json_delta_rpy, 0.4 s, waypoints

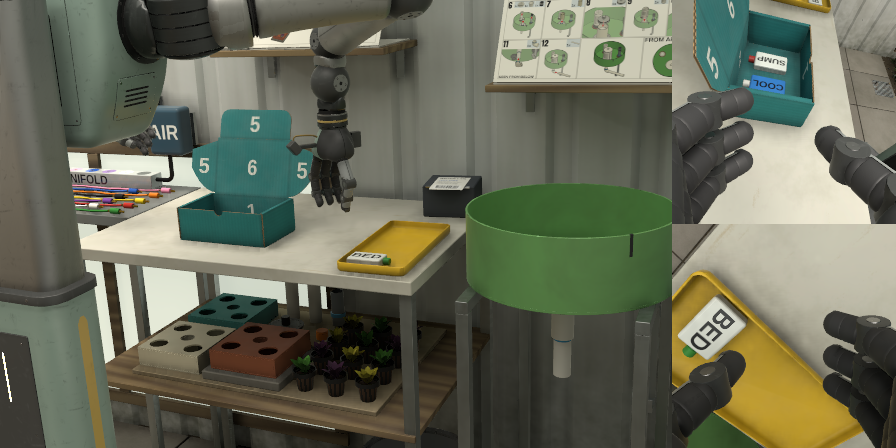R 445 -283 938, -1 -1 -100, 60 80 -1, 50, tips 0 -34 145, 23 33 146, 0 33 147, -23 33 147. L 515 257 1023, -5 -88 -47, -99 -2 15, 39, tips 0 29 145, 23 -28 147, 0 -28 147, -23 -28 147. Base. Camera -1055 -1047 1371, 86 44 -28, 44 -90 -6

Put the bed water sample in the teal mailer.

{"right": {"position": {"x": -9.2, "y": -20.9, "z": -5.0}, "rotation": {"roll": 0.4, "pitch": 0.1, "yaw": 30.2}, "grip": 0.43, "thumb": {"thumb_x": 0.0, "thumb_y": -2.5, "thumb_z": 0.0}, "index": {"index_x": 0.0, "index_y": 1.9, "index_z": 0.0}, "middle": {"middle_x": 0.0, "middle_y": 1.9, "middle_z": 0.0}, "ring": {"ring_x": 0.0, "ring_y": 1.9, "ring_z": 0.0}}, "left": {"position": {"x": 0.3, "y": -0.2, "z": -0.1}, "thumb": {"thumb_x": 0.0, "thumb_y": -0.6, "thumb_z": -0.8}, "index": {"index_x": 0.0, "index_y": 0.6, "index_z": 0.0}, "middle": {"middle_x": 0.0, "middle_y": -0.4, "middle_z": 0.1}, "ring": {"ring_x": 0.0, "ring_y": -0.4, "ring_z": 0.1}}, "base": {"forward": 0.2, "left": 0.0, "turn_left": 0.0}}
